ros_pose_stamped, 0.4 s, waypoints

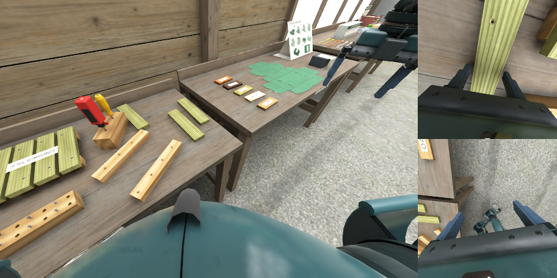R 421 -444 317, 1 1 -100, -64 -77 -1, 110. L 224 706 27, 0 0 -100, 52 -86 0, 71. Base. Camera 108 -10 498, 67 -8 -73, -12 -99 0
right_pose: {position: {x: 0.4209, y: -0.4436, z: 0.3166}, orientation: {x: -0.941, y: 0.338, z: -0.002, w: 0.005}}
right_gripper: {position: 0.1100}
left_pose: {position: {x: 0.2243, y: 0.7058, z: 0.0272}, orientation: {x: -0.964, y: -0.268, z: -0.001, w: 0.001}}
left_gripper: {position: 0.0707}
base: {forward: 0.0000, left: 0.0000, turn_left: 0.000}

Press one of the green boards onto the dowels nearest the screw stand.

right_pose: {position: {x: 0.4209, y: -0.4434, z: 0.3163}, orientation: {x: -0.941, y: 0.338, z: -0.002, w: 0.005}}
left_pose: {position: {x: 0.2240, y: 0.7059, z: 0.0273}, orientation: {x: -0.964, y: -0.268, z: 0.000, w: 0.001}}
left_gripper: {position: 0.0430}
base: {forward: 0.0000, left: 0.0001, turn_left: 0.000}
